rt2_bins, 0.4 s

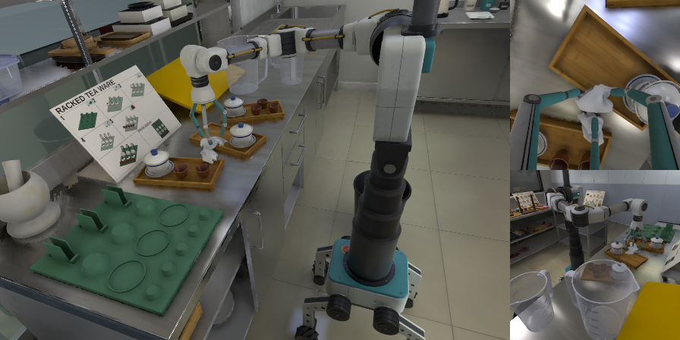R 629 -30 901, -1 0 -100, -99 12 1, 70, tips 0 -41 200, 36 21 200, -36 21 200. Base. Camera 73 849 1475, 33 -74 -59, -93 -35 -9

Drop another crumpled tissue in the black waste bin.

0 128 128 122 128 128 128 193 128 141 128 117 122 128 139 122 128 128 128 128
